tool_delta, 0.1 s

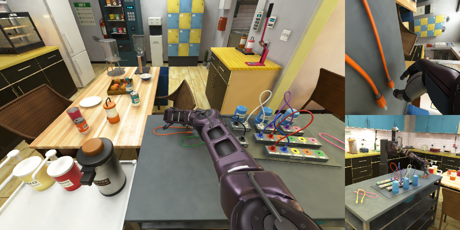R 93 558 621, 65 76 1, -1 0 100, 16, tips 13 20 104, 12 59 105, 5 36 62, -8 34 55, -18 33 50. Base. Head -37 38. Camera 595, 0 62 79, 100 0 0

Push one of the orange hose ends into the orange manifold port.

R502500502498501503497t500503500i500496500m500500499r500500500l500500500 B500500500 E499500
